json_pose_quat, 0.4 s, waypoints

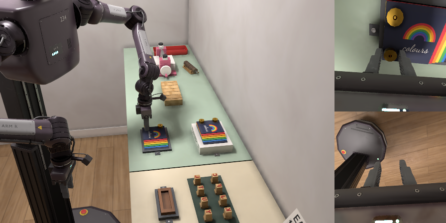R 262 -256 106, -3 0 -100, 31 -95 -1, 36. L 316 291 45, 0 0 -100, 49 -87 0, 33. Base. Camera 890 -918 913, -31 80 -51, 94 35 -2
{"right": {"position": [0.262, -0.256, 0.106], "rotation": [0.002, -0.988, -0.155, 0.015], "gripper": 0.036}, "left": {"position": [0.316, 0.291, 0.045], "rotation": [0.002, 0.967, 0.254, -0.001], "gripper": 0.033}, "base": [0.000, 0.000, 0.000]}

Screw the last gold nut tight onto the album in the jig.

{"right": {"rotation": [0.002, -0.988, -0.155, 0.014]}, "left": {"position": [0.316, 0.292, 0.044], "rotation": [0.002, 0.761, 0.649, 0.000]}}
